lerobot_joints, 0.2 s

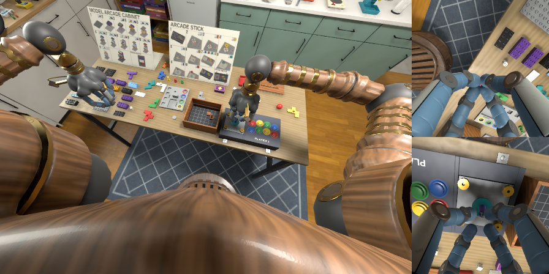R joints 46 78 -95 130 78 -93 38, 490 -112 919, 0 0 -100, 69 72 0, 24, tips 0 -22 178, 22 0 179, 0 21 178, -21 0 178. L joints 95 88 -89 126 89 -92 -79, 454 519 988, 0 0 -100, 35 94 0, 5, tips 0 12 178, 13 0 177, 0 -12 178, -11 0 178. Torso joints 296. Base. Camera 85 17 1521, 41 4 -91, 11 -99 1
{"right_j1.pos": 46.1, "right_j2.pos": 78.5, "right_j3.pos": -95.4, "right_j4.pos": 130.4, "right_j5.pos": 77.8, "right_j6.pos": -92.9, "right_j7.pos": 38.2, "right_grip.pos": 12, "right_thumb_x.pos": 0.0, "right_thumb_y.pos": -22.3, "right_thumb_z.pos": 178.4, "right_index_x.pos": 21.8, "right_index_y.pos": -0.1, "right_index_z.pos": 178.5, "right_middle_x.pos": 0.5, "right_middle_y.pos": 21.2, "right_middle_z.pos": 178.2, "right_ring_x.pos": -21.5, "right_ring_y.pos": -0.1, "right_ring_z.pos": 178.2, "left_j1.pos": 94.9, "left_j2.pos": 87.9, "left_j3.pos": -89.3, "left_j4.pos": 126.2, "left_j5.pos": 88.6, "left_j6.pos": -92.0, "left_j7.pos": -79.2, "left_grip.pos": 2, "left_thumb_x.pos": 0.0, "left_thumb_y.pos": 12.4, "left_thumb_z.pos": 178.4, "left_index_x.pos": 12.6, "left_index_y.pos": 0.1, "left_index_z.pos": 177.3, "left_middle_x.pos": 0.4, "left_middle_y.pos": -11.8, "left_middle_z.pos": 177.9, "left_ring_x.pos": -11.2, "left_ring_y.pos": 0.2, "left_ring_z.pos": 177.8, "t1.pos": 296.2, "forward.pos": 0.0, "left.pos": 0.0, "turn_left.pos": 0.0}

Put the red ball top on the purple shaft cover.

{"right_j1.pos": 50.2, "right_j2.pos": 80.0, "right_j3.pos": -94.3, "right_j4.pos": 128.7, "right_j5.pos": 79.9, "right_j6.pos": -92.6, "right_j7.pos": 26.4, "right_grip.pos": 22, "right_thumb_x.pos": 0.0, "right_thumb_y.pos": -30.6, "right_thumb_z.pos": 178.4, "right_index_x.pos": 30.1, "right_index_y.pos": -0.1, "right_index_z.pos": 178.6, "right_middle_x.pos": 0.5, "right_middle_y.pos": 30.4, "right_middle_z.pos": 178.2, "right_ring_x.pos": -31.2, "right_ring_y.pos": -0.1, "right_ring_z.pos": 178.7, "left_j1.pos": 94.9, "left_j2.pos": 88.0, "left_j3.pos": -89.3, "left_j4.pos": 126.3, "left_j5.pos": 88.6, "left_j6.pos": -92.0, "left_j7.pos": -79.2, "left_grip.pos": 0, "left_thumb_x.pos": 0.0, "left_thumb_y.pos": 10.2, "left_thumb_z.pos": 176.9, "left_index_x.pos": 10.3, "left_index_y.pos": 0.1, "left_index_z.pos": 176.9, "left_middle_x.pos": 0.5, "left_middle_y.pos": -8.9, "left_middle_z.pos": 176.5, "left_ring_x.pos": -8.3, "left_ring_y.pos": 0.3, "left_ring_z.pos": 176.3, "t1.pos": 296.0, "forward.pos": 0.0, "left.pos": 0.0, "turn_left.pos": 0.0}
